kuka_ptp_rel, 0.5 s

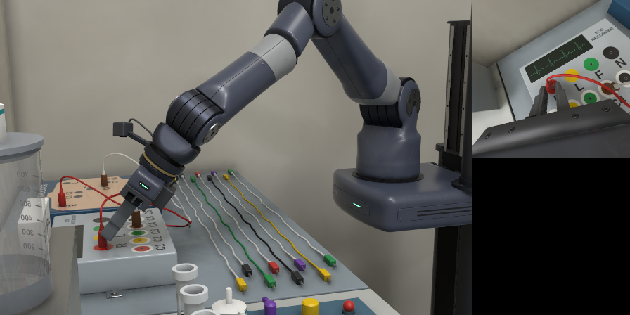R joints -33 63 51 -40 46 71, 702 294 946, 59 -16 -79, -26 -97 0, 18. Torso joints 540. Base. Camera 718 1205 1237, -23 -95 -20, -97 24 -2

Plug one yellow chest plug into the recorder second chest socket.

PTP_REL {A1 1.12, A2 -9.18, A3 1.96, A4 22.35, A5 8.99, A6 -1.81}
GRIP(20.8)
